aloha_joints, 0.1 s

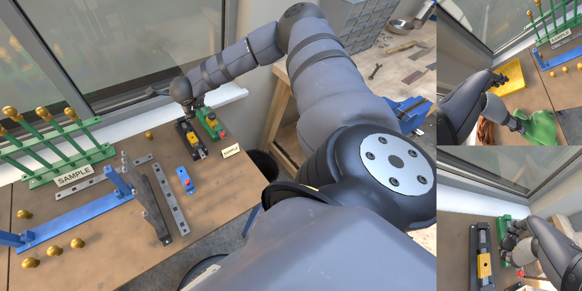R joints 96 48 -126 97 -130 68 -66, 576 -340 159, 0 0 -100, 68 -73 0, 26, tips 15 28 124, 24 69 125, 5 69 125, -10 43 56, -22 42 51. L joints -14 56 49 123 69 -96 6, 380 479 345, 0 0 -100, -100 0 0, 96, tips 15 12 123, 21 -106 124, 4 -106 125, -13 -107 122, -28 -104 102. Torso joints 806. Base. Head -42 54. Camera 104 -49 708, 43 -39 -81, -68 -74 0
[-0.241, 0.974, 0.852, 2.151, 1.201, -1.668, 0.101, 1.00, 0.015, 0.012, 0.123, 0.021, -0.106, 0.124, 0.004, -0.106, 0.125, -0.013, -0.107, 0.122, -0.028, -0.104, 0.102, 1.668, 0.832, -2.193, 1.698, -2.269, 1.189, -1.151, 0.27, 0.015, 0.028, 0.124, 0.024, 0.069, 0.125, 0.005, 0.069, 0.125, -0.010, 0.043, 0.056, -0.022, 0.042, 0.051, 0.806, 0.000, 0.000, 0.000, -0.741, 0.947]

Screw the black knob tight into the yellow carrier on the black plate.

[-0.238, 0.979, 0.853, 2.150, 1.205, -1.671, 0.104, 1.00, 0.015, 0.012, 0.123, 0.021, -0.106, 0.124, 0.004, -0.106, 0.125, -0.013, -0.107, 0.122, -0.028, -0.104, 0.102, 1.623, 0.889, -2.196, 1.785, -2.415, 1.083, -1.238, 0.11, 0.017, 0.048, 0.118, 0.023, 0.057, 0.122, 0.005, 0.058, 0.121, -0.010, 0.042, 0.056, -0.022, 0.042, 0.051, 0.804, 0.000, 0.000, 0.000, -0.741, 0.947]
